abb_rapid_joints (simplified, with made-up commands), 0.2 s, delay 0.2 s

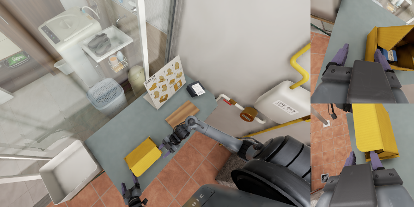R joints -15 28 -14 99 -71 -20 -7, 240 -117 1050, -5 70 -71, 100 7 0, 45. L joints -26 23 -51 83 42 1 43, 245 154 960, 83 -10 -55, 6 -96 27, 80. Torso joints 781. Base. Camera 210 -38 1894, 36 -27 -89, -61 -79 0
T_ROB_R: MoveAbsJ [-15.2,28.2,-13.8,98.9,-70.6,-19.6,-6.8], v10, fine, tool0;
T_ROB_R: g_MoveTo 45.1;
T_ROB_L: MoveAbsJ [-26.2,22.8,-50.8,82.9,42.3,0.6,43.1], v10, fine, tool0;
T_ROB_L: g_MoveTo 80.2;
Set_torso [781.3];
Set_base [0.0,0.0,0.0];

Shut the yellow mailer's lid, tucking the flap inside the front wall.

T_ROB_R: MoveAbsJ [-15.2,28.2,-13.7,98.8,-70.6,-19.4,-7.1], v10, fine, tool0;
T_ROB_L: MoveAbsJ [-27.2,21.8,-51.6,82.9,45.6,2.5,40.3], v30, fine, tool0;
T_ROB_L: g_MoveTo 68.3;
